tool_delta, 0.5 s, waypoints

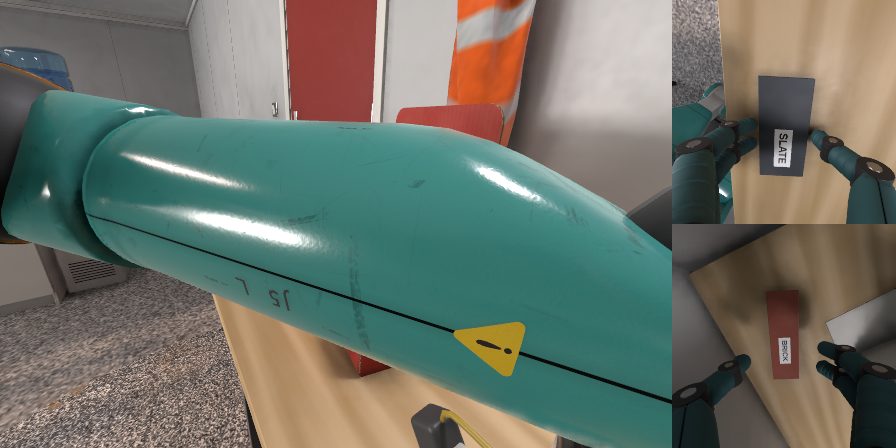R 761 199 -124, 0 100 1, -98 1 -20, 72, tips 0 -45 146, 12 44 147, -12 44 146. L 93 272 43, -1 100 -1, 85 1 53, 59, tips 0 38 146, 12 -37 147, -12 -38 147. Base. Camera 290, 0 35 94, 100 0 0

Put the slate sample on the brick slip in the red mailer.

R503499573500500501484t500508500i500491500m500491500 L500500493499500498482t500491500i500509500m500509500 B500500499
